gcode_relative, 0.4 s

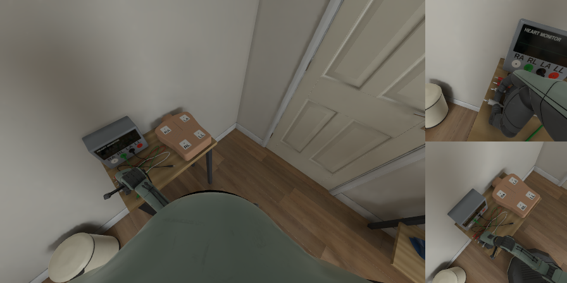R 362 449 0, -24 26 -94, 79 61 -3, 0, tips 22 44 128, 28 67 129, 8 52 86, -14 48 76. Base. Camera 104 -2 749, 60 -2 -80, -3 -100 0

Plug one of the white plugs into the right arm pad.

G91 G1 X0.3 Y-0.2 Z26.5 A0.0 B0.0 C0.0 S0.1
M100 (thumb) -2.1 -10.6 8.2
M100 (index) -2.7 7.8 8.3
M100 (middle) 0.1 0.1 -5.7
M100 (ring) 0.0 1.1 -4.4
